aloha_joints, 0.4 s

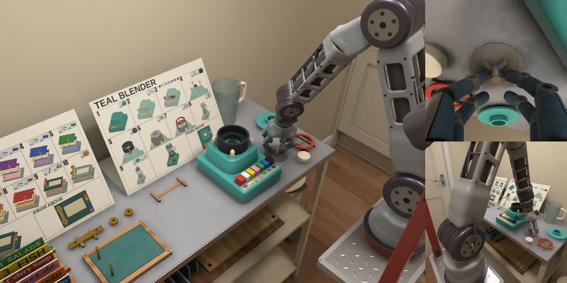R joints -4 20 132 -48 21 4, 766 -31 32, 25 -24 -94, 71 71 1, 23, tips 18 -19 147, 18 20 147, -18 19 147, -18 -19 147. Torso joints 314. Base. Camera 139 881 924, 56 -54 -63, -68 -73 2
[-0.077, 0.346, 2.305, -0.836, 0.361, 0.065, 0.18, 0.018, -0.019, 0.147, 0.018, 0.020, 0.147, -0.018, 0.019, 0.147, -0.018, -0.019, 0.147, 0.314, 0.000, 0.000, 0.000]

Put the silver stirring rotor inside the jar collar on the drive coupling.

[-0.077, 0.346, 2.305, -0.836, 0.361, 0.065, 0.00, 0.018, -0.009, 0.144, 0.018, 0.007, 0.144, -0.018, 0.007, 0.144, -0.018, -0.007, 0.144, 0.314, 0.000, 0.000, 0.000]
